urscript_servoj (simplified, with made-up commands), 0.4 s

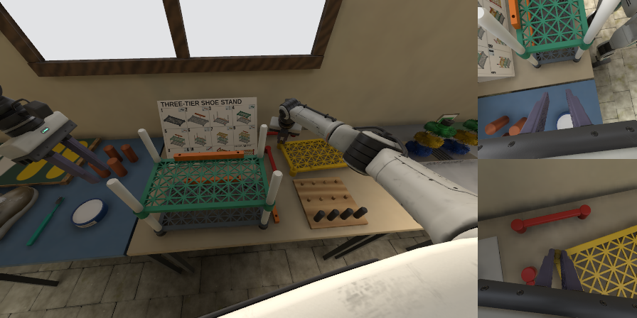R joints 66 27 -65 40 49 -66 48, 696 -393 50, 34 -22 -91, -54 -84 0, 14. L joints 71 46 -53 74 86 -105 -76, 530 303 219, -6 -26 -96, -98 20 0, 38. Torso joints 396. Base. Head -15 47. Camera 147 -21 585, 66 -18 -73, -26 -97 0
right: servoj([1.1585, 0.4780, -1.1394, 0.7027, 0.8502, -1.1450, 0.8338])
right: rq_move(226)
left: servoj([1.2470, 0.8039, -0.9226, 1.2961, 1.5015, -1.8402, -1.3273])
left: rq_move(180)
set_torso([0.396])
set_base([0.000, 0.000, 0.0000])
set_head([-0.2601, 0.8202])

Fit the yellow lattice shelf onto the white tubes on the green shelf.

right: servoj([1.2644, 0.5471, -1.1586, 0.8586, 0.8797, -1.3194, 0.8562])
right: rq_move(255)
left: servoj([1.2463, 0.8050, -0.9223, 1.2977, 1.5018, -1.8398, -1.3269])
set_base([0.000, 0.000, -0.0003])
